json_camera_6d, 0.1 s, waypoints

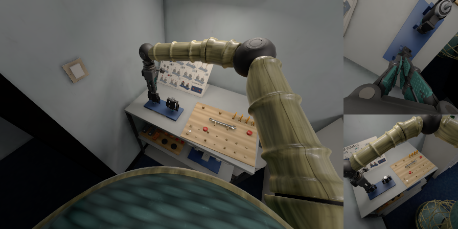R -125 -170 834, 0 65 76, -20 74 -64, 8. Camera 683, 0 -64 -76
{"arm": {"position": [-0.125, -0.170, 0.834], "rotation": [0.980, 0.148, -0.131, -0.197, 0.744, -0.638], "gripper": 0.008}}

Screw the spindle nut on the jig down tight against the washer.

{"arm": {"position": [-0.124, -0.170, 0.832], "rotation": [0.660, 0.566, -0.495, -0.751, 0.505, -0.424], "gripper": 0.000}}
